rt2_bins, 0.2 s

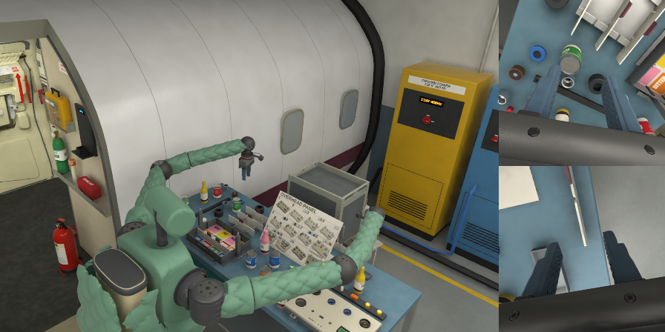R 1058 -302 113, 0 21 -98, 100 1 0, 46. L 917 418 271, -1 0 -100, -95 -32 0, 46. Base. Camera -604 -1103 1447, 63 62 -46, 71 -70 3

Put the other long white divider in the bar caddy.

0 127 138 113 128 128 128 148 128 128 128 128 128 128 150 128 128 128
